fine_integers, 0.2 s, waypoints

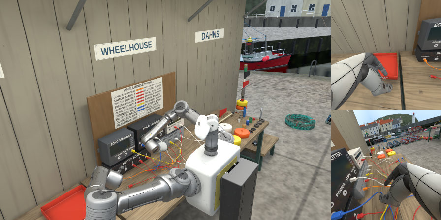R 629 -223 206, 66 -33 -68, -46 -89 -2, 17, tips 15 28 134, 17 74 135, 7 47 80, -11 43 71. L 499 345 252, 17 -39 -91, -91 -41 0, 16, tips 15 -28 134, 16 -74 135, 7 -47 80, -11 -44 71. Base. Camera -442 903 1168, 61 -69 -38, -76 -65 -3
62936,-22265,20564,26436,-6578,11689,1656,1483,2756,13362,1650,7379,13535,701,4683,7950,-1092,4301,7112,49859,34479,25238,23979,-15494,5290,1605,1488,-2835,13441,1648,-7386,13502,708,-4734,7996,-1079,-4368,7093,0,0,0

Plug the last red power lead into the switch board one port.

59741,-27421,19055,25602,-8371,10887,1626,1498,2762,13364,1590,7415,13548,701,4683,8050,-1094,4300,7122,49859,34453,25239,23982,-15489,5289,1594,1514,-2835,13444,1639,-7355,13500,703,-4752,8008,-1078,-4355,7036,-3,3,2
